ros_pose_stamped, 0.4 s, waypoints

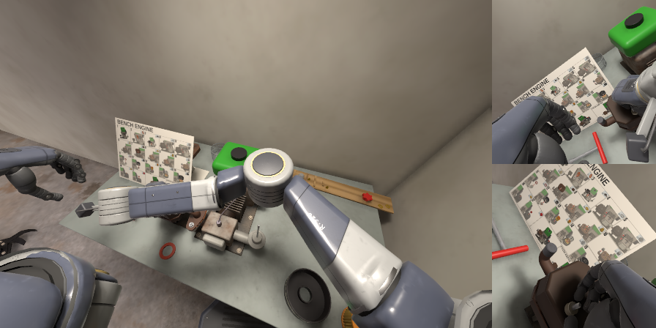R 361 316 172, 0 -1 -100, 96 26 0, 11, tips 17 28 106, 17 65 108, 6 43 74, -10 41 65, -22 39 58. L 297 437 362, 0 -1 -100, -99 17 0, 35, tips 15 -22 124, 21 -72 126, 4 -72 125, -13 -73 121, -28 -74 110. Base. Head 5 47. Camera 112 10 675, 68 5 -73, 8 -100 0
right_pose: {position: {x: 0.3611, y: 0.3156, z: 0.1719}, orientation: {x: 0.606, y: 0.795, z: -0.002, w: 0.005}}
right_gripper: {position: 0.0109}
right_thumb: {thumb_x: 0.0175, thumb_y: 0.0284, thumb_z: 0.1065}
right_index: {index_x: 0.0174, index_y: 0.0653, index_z: 0.1082}
right_middle: {middle_x: 0.0062, middle_y: 0.0432, middle_z: 0.0741}
right_ring: {ring_x: -0.0102, ring_y: 0.0406, ring_z: 0.0650}
right_little: {little_x: -0.0218, little_y: 0.0394, little_z: 0.0575}
left_pose: {position: {x: 0.2968, y: 0.4367, z: 0.3619}, orientation: {x: 0.644, y: -0.765, z: 0.002, w: 0.003}}
left_gripper: {position: 0.0352}
left_thumb: {thumb_x: 0.0147, thumb_y: -0.0218, thumb_z: 0.1241}
left_index: {index_x: 0.0211, index_y: -0.0722, index_z: 0.1256}
left_middle: {middle_x: 0.0043, middle_y: -0.0719, middle_z: 0.1252}
left_ring: {ring_x: -0.0127, ring_y: -0.0729, ring_z: 0.1214}
left_little: {little_x: -0.0279, little_y: -0.0744, little_z: 0.1097}
base: {forward: 0.0000, left: 0.0000, turn_left: 0.000}
head: {pan: 0.081, tilt: 0.821}

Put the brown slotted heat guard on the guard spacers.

right_pose: {position: {x: 0.3602, y: 0.3145, z: 0.1711}, orientation: {x: 0.606, y: 0.795, z: -0.002, w: 0.005}}
right_gripper: {position: 0.0111}
right_thumb: {thumb_x: 0.0174, thumb_y: 0.0285, thumb_z: 0.1064}
right_index: {index_x: 0.0174, index_y: 0.0658, index_z: 0.1083}
right_middle: {middle_x: 0.0062, middle_y: 0.0432, middle_z: 0.0739}
right_ring: {ring_x: -0.0102, ring_y: 0.0406, ring_z: 0.0659}
right_little: {little_x: -0.0208, little_y: 0.0394, little_z: 0.0595}
left_pose: {position: {x: 0.2969, y: 0.4366, z: 0.3619}, orientation: {x: 0.644, y: -0.765, z: 0.002, w: 0.002}}
left_thumb: {thumb_x: 0.0150, thumb_y: -0.0214, thumb_z: 0.1249}
left_index: {index_x: 0.0210, index_y: -0.0721, index_z: 0.1257}
left_middle: {middle_x: 0.0043, middle_y: -0.0715, middle_z: 0.1254}
left_ring: {ring_x: -0.0127, ring_y: -0.0730, ring_z: 0.1213}
left_little: {little_x: -0.0285, little_y: -0.0737, little_z: 0.1095}
base: {forward: 0.0000, left: 0.0001, turn_left: 0.000}
